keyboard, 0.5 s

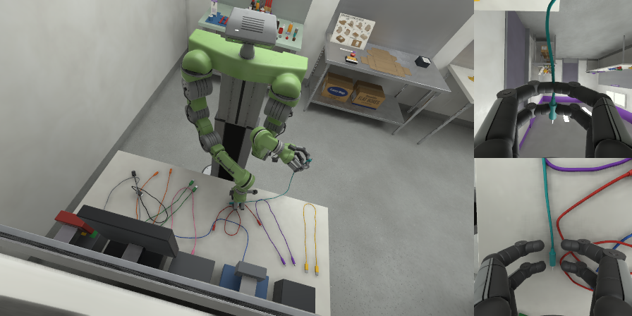R 149 1102 488, -2 100 -1, 11 0 -99, 22, tips 18 -19 131, 18 19 131, -18 19 130, -18 -19 131. L 425 764 541, 91 35 -23, 24 0 97, 0, tips 19 5 129, 18 -4 130, -18 -10 129, -18 11 129. Base. Camera 1124, 11 81 58, 99 -14 0

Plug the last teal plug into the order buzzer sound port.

R> a2 f21 w12 q2
